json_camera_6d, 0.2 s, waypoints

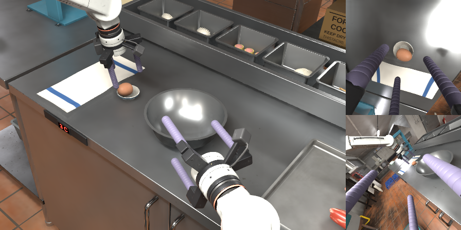R 27 44 835, -38 -54 75, 91 -35 21, 116. L -153 -127 1262, 13 66 74, -30 73 -61, 90. Camera 799, 2 -77 -63
{"right": {"position": [0.027, 0.044, 0.835], "rotation": [-0.153, -0.767, -0.624, 0.911, -0.353, 0.211], "gripper": 0.116}, "left": {"position": [-0.153, -0.127, 1.262], "rotation": [0.945, 0.145, -0.292, -0.301, 0.733, -0.610], "gripper": 0.090}}

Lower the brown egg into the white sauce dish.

{"right": {"position": [0.028, 0.044, 0.835], "rotation": [-0.154, -0.767, -0.623, 0.912, -0.354, 0.210], "gripper": 0.116}, "left": {"position": [-0.163, -0.137, 1.240], "rotation": [0.935, 0.112, -0.335, -0.281, 0.812, -0.512], "gripper": 0.090}}
